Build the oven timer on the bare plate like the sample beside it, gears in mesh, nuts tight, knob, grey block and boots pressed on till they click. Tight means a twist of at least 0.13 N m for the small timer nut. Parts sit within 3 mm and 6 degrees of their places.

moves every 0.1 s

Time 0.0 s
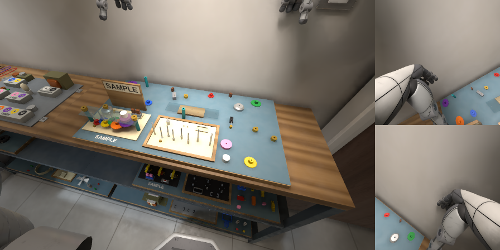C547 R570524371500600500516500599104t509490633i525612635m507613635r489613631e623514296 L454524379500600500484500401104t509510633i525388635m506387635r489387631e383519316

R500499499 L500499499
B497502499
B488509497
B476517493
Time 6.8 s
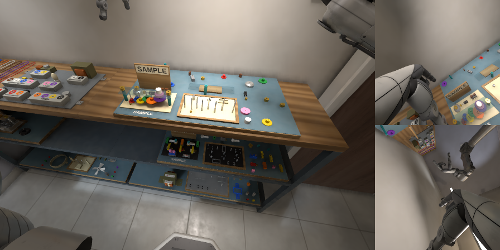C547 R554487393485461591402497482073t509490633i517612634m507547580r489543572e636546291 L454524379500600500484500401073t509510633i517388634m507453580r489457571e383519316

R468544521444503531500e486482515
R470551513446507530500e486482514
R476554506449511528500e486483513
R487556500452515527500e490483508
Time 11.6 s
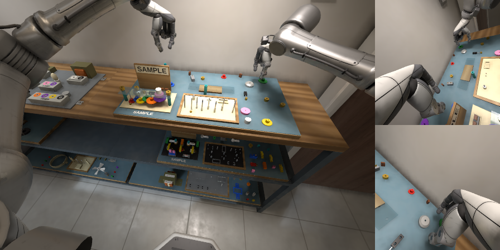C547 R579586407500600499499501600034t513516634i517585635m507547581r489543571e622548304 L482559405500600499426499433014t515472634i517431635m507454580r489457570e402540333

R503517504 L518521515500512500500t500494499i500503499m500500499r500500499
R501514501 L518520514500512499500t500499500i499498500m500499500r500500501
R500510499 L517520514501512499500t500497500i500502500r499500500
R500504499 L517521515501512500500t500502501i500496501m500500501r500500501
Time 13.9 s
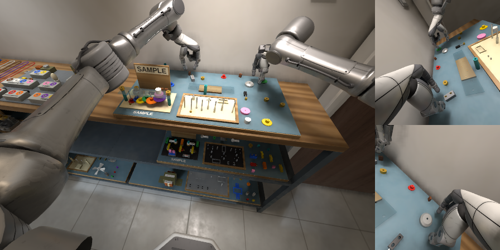C547 R580592408500600500499500600034t513516634i516585635m507547581r489543571e622552304 L505589426500600500402500481014t515471634i517428635m507453580r489457571e446549345

L498498495
hold
L498499497500501500500
hold
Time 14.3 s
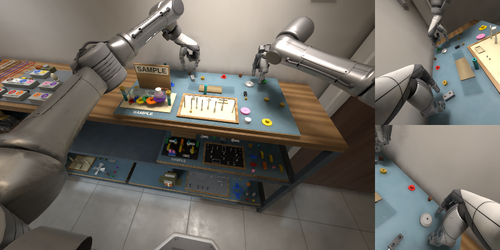C547 R580592408500600500499500600034t513516634i516585635m507547581r489543571e622552304 L504589426500600500402500481014t515471634i517428635m507453580r489457571e444549345

hold
R493503501
R488508504
R488512504
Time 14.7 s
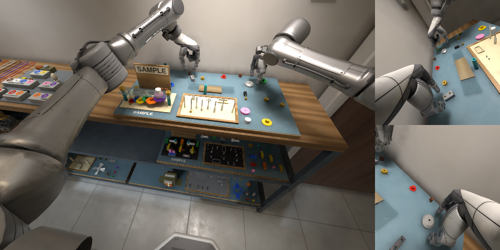C547 R578593409500600500499500600034t513516634i516585635m507547581r489543571e620553305 L504589426500600500402500482014t515471634i517428635m507453580r489457571e445549345

R492514503e492507505
R496514501e495505503
R498512499e496508502
R499508498e497506502
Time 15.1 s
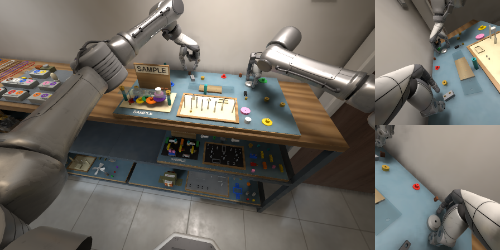C547 R575599410500600500499500600034t513516634i516585635m507547581r489543571e619555306 L504589426500600500402500482014t515471634i517428635m507453580r489457571e445549345

R499505498e497504502
hold
hold
hold
R500500499t501503500i500497500
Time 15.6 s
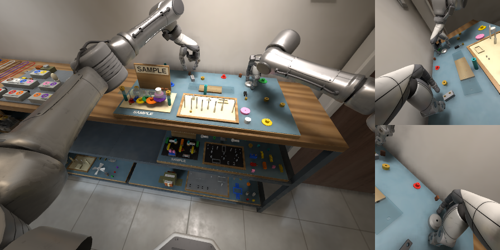C547 R575600410500600500499500600034t513516634i516585635m507547581r489543571e619556306 L504589426500600500402500482014t515471634i517428635m507453580r489457571e445549345

R500499499t501505500i500495500
R500498499
Ri500495500
Rt500503500i500496500
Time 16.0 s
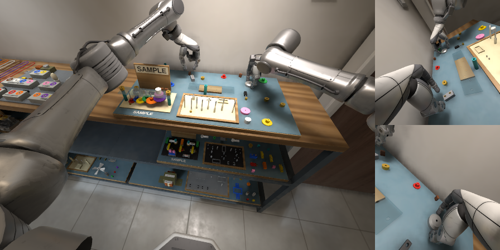C547 R575600410500600500499500600027t514521634i516581635m507547581r489543571e619556306 L504589426500600500402500482014t515471634i517428635m507453580r489457571e445549345

Ri500496500
R499499499t501503500i500496500
Rt501503500i500496500
Rt500499500i500501500
R499497499t500504499i500496499m500500499r500500499
R498487498t501509498i501491498m500500496r500500497
